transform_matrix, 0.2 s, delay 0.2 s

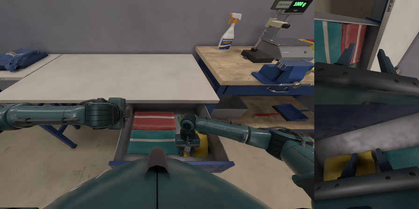R 310 -153 676, -33 -7 -94, 0 100 -7, 45. L 418 146 888, 66 -1 -75, 75 -1 66, 57. Base. Head 0 46. Camera 110 0 1258, 70 0 -72, 0 -100 0
right matrix: -0.945 0.002 -0.328 0.310 0.026 0.997 -0.068 -0.153 0.327 -0.073 -0.942 0.676; gripper: 0.045
left matrix: 0.012 0.748 0.663 0.418 1.000 -0.010 -0.007 0.146 0.002 0.663 -0.748 0.888; gripper: 0.057
base: 0.000 0.000 0.000
head: 0.001 0.798

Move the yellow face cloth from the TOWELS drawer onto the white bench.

right matrix: -0.945 0.002 -0.328 0.311 0.025 0.998 -0.065 -0.157 0.327 -0.070 -0.942 0.675; gripper: 0.030
head: -0.001 0.798
